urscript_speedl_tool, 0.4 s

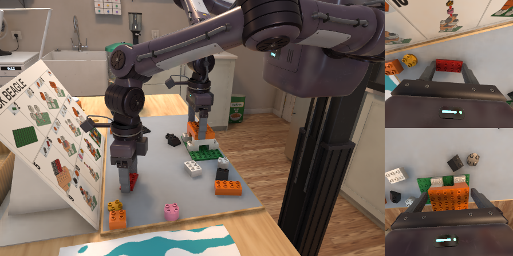R 30 336 758, 0 100 0, -26 0 96, 108. L -137 389 543, 0 100 0, 4 0 100, 63. Base. Camera 410, 2 41 91, 100 -5 0

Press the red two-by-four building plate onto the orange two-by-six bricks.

speedl(in_tool([0.042, 0.037, -0.059, 0.00, -0.01, -0.11]), a=5) # right
rq_move(4) # right
speedl(in_tool([-0.020, 0.022, -0.034, 0.00, -0.01, 0.14]), a=5) # left
rq_move(132) # left
set_base([0.000, 0.000, 0.000])
